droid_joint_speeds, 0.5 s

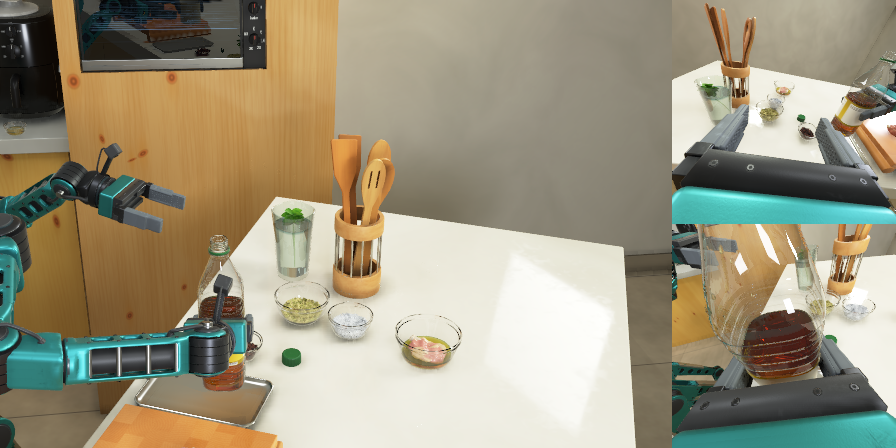R joints 91 133 -98 97 -23 70 -91, 241 -536 1050, 75 54 -39, 59 -80 3, 77. L joints 51 -6 -61 103 -150 47 18, 394 -261 1113, 34 -93 -17, -94 -34 0, 94. Torso joints 206. Camera -664 -1375 1877, 73 50 -46, 58 -82 3

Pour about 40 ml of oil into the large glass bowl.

[-0.04, -0.02, 0.04, 0.01, 0.02, 0.37, -0.09, 0.28, 0.02, -0.01, 0.01, 0.00, 0.01, 0.02, 0.01, 0.00, -0.008]
